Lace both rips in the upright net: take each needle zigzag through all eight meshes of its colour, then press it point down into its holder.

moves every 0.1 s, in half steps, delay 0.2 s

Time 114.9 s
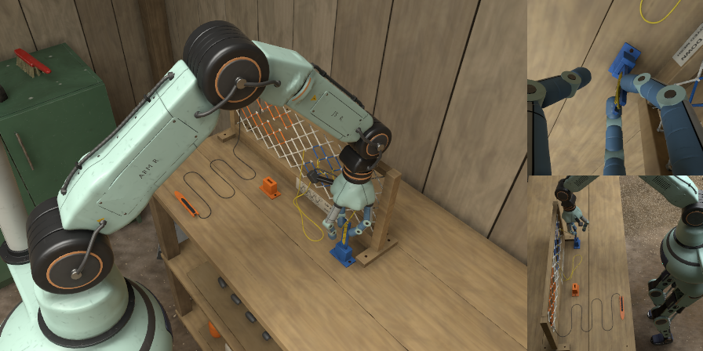C542 R539706423492599493580510560030t500464647i515507648m485507648e481589400

R499506497508500491500t500497493i523516484m478515484
R499508497508500491500t500497494i525517484m475516484
R498514499507502493500i516510499m484509499
R498526499506502494500i503502505m496502505
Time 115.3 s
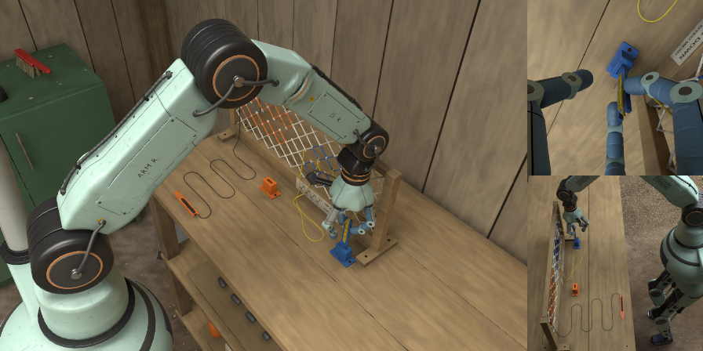C542 R539707423496600496580506560038t500467643i521512638m479512638e481588399

R500536500i497498507m503498507
R500542500i496497504m504497504
R500542500
R500540500
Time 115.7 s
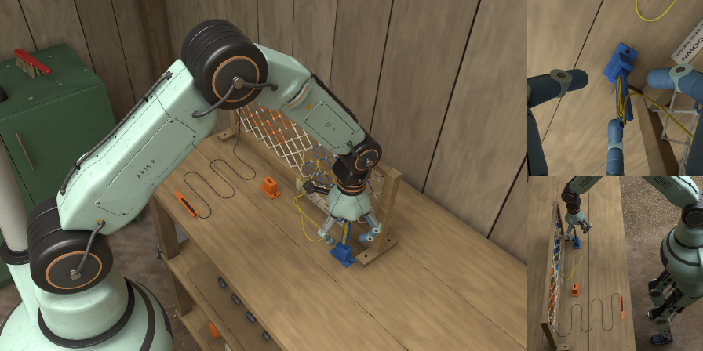C542 R539712423500600500581500559065t500462640i536521638m464521638e482588399

R500536500
R502534501
R500530500
R500524500
